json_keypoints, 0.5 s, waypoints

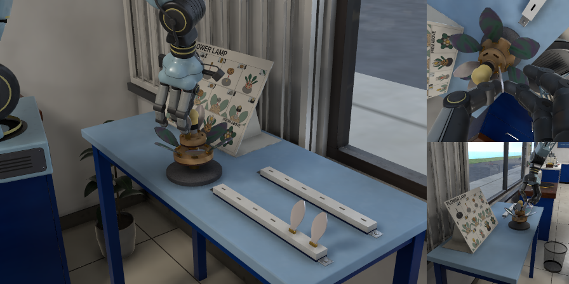R 517 -28 199, 7 30 -95, -73 -64 -25, 0, tips 0 -4 173, 30 51 178, 0 17 175, -30 51 178. Base. Camera 133 -1178 640, 34 85 -40, 92 -38 -3
{"arm": {"points": [508.9, -63.7, 313.2, 524.3, -21.2, 201.6, 509.8, -33.9, 196.6], "thumb": [0.0, -4.2, 173.0], "index": [30.3, 50.8, 178.3], "middle": [0.0, 17.2, 175.5], "ring": [-30.3, 50.6, 178.1]}, "base": [0.0, 0.0, 0.000]}

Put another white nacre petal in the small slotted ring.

{"arm": {"points": [505.2, -68.6, 304.2, 523.3, -22.9, 194.3, 508.5, -35.8, 188.4], "thumb": [0.0, -0.7, 171.6], "index": [30.3, 51.1, 178.6], "middle": [0.0, 8.3, 171.9], "ring": [-30.3, 50.6, 178.7]}, "base": [0.1, 0.0, 0.000]}
